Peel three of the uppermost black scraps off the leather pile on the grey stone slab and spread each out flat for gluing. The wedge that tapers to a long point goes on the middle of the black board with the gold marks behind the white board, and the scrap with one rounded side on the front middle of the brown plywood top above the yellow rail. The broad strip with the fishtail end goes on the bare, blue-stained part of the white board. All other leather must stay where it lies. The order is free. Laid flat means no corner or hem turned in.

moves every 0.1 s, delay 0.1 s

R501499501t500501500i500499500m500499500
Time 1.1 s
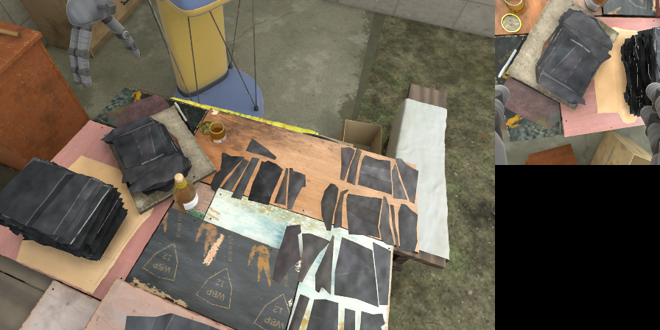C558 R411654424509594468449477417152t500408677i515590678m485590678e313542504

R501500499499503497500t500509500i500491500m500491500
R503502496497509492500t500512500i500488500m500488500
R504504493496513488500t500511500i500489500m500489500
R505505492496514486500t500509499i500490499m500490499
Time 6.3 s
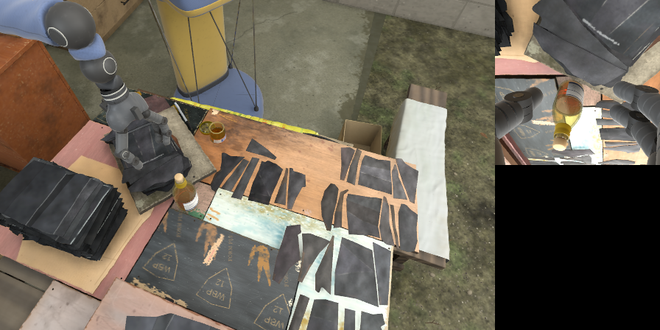C558 R435692381522595479551507586080t500448677i515551678m485551678e321623447

R501499501
R501499500501502501500
R501499501
R501500501501502500500
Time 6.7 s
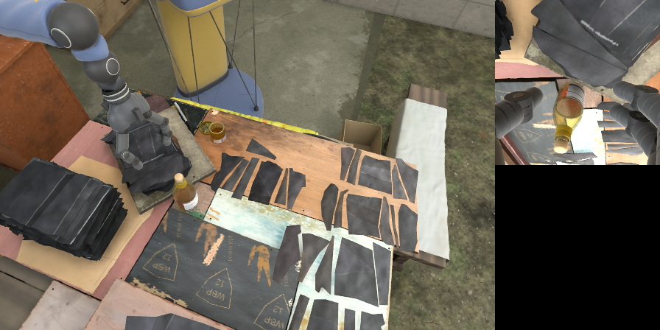C558 R435693381520596480553507585080t500448677i515551678m485551678e323625446

R501500501
R501500501501502501500
R501499501501502501500
R500499501501502501500
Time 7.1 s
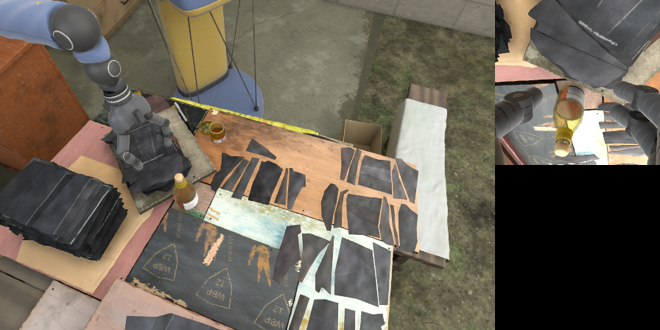C558 R435693381519596480555506583080t500448677i515551678m485551678e324624445

R500500501501502501500
hold
R501499501502501500500
R500500502502502501500
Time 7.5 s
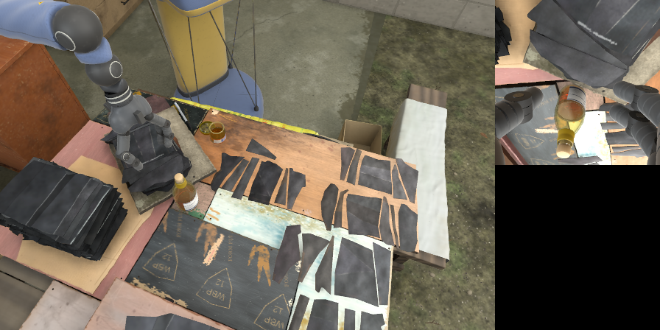C558 R435694381518597482556505582080t500448677i515551678m485551678e325623444

R501499501501502501500
R500499501501502501500
R500500501502502501500
R501501501502503501500
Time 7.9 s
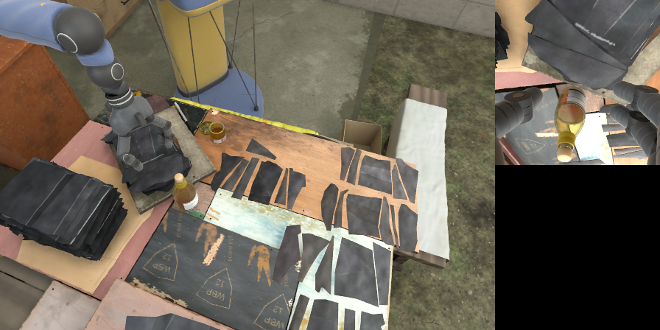C558 R435694381517597484559504581080t500448677i515551678m485551678e326621443

R501500501501503501500
R501500501502503501500
R500500502502503501500
R501500501502503501500
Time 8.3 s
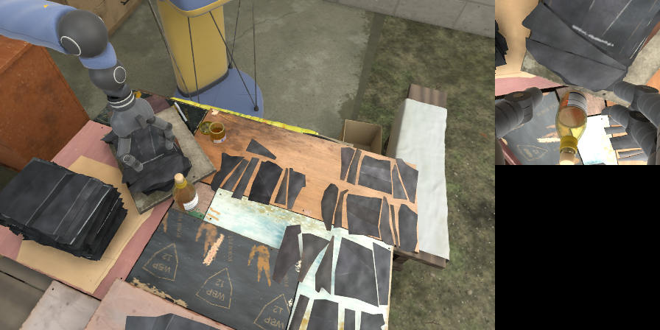C558 R436695381515598485562502578080t500448677i515551678m485551678e328618441

R501501501502503501500
R501500501502503501500
R500500501502504502500
R500500501502504502500e505484497
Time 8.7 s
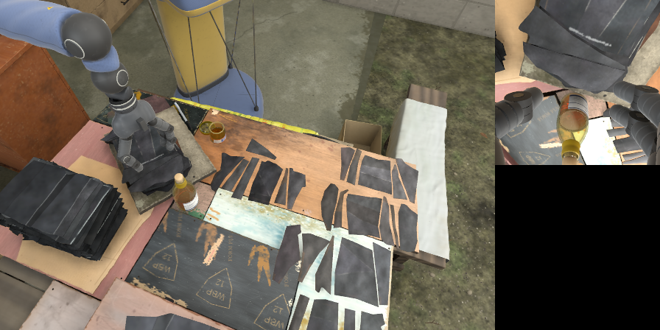C558 R436696381512598488566501575080t500448677i515551678m485551678e330615440

R501502501503506503500e508481494
R502506500505510504500e516476489
R502509500507513506500e523475484
R501509499508516508500e529472481
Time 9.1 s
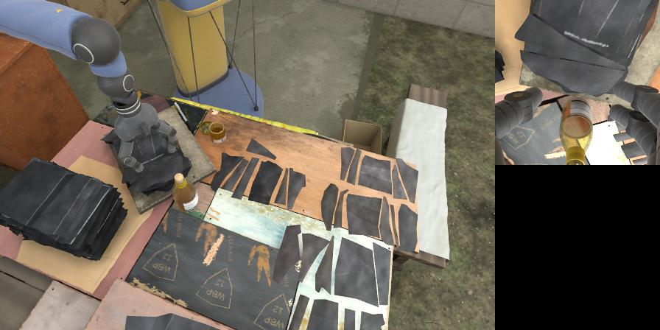C558 R436699380506600493575500567080t500448677i515551678m485551678e336607435

R501511500507514507500e527479483
R500514501504508504500e516491490
R499513502
R499507502
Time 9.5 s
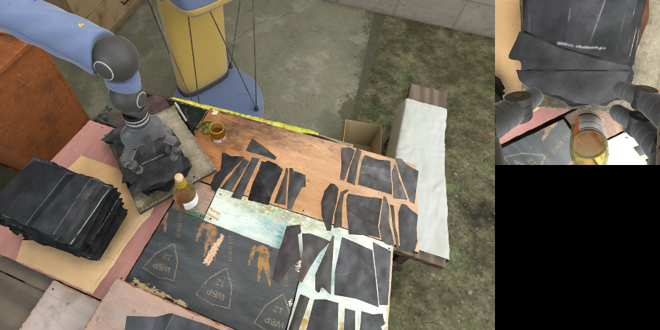C558 R435705380499600500583501556080t500448677i515551678m485551678e343601431

hold
hold
hold
R501498501
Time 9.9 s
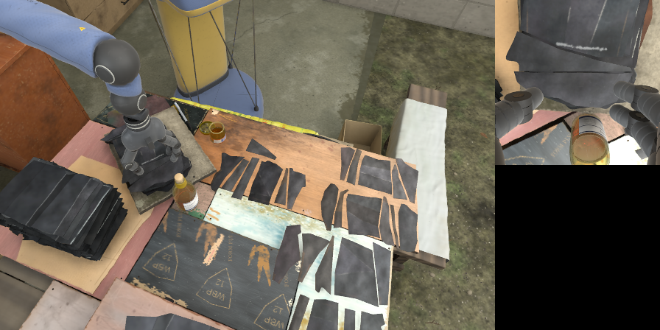C558 R436705380499600499583501556080t500448677i515551678m485551678e343601431

R501498502
R501497502
R501497502
hold
